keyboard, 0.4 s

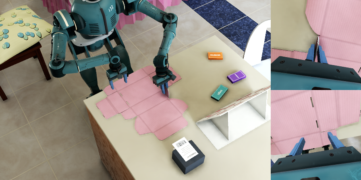R -166 1478 1230, 5 99 -9, -85 0 -52, 79. L 102 1504 1190, 13 97 -21, -85 0 -53, 12. Base. Camera 1536, -4 78 62, 100 5 0

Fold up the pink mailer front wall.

R> a17 r9 w76 k8 l5 x21 L> a28 f9 w54 i9 j5 z58
